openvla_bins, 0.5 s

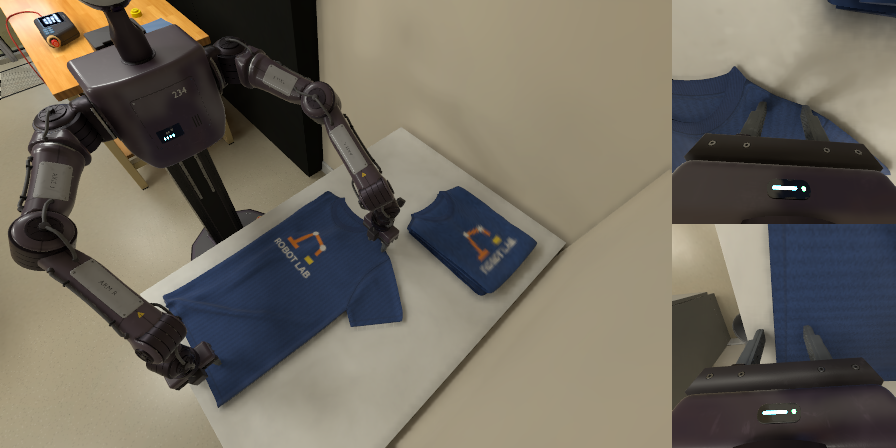R -349 394 850, 3 52 85, 75 -57 32, 55. L 139 63 1060, 0 54 84, 66 63 -41, 49. Base. Camera 942, 0 -54 -84

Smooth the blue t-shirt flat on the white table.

132 125 130 130 130 127 81 128 128 128 128 128 128 94 128 128 128
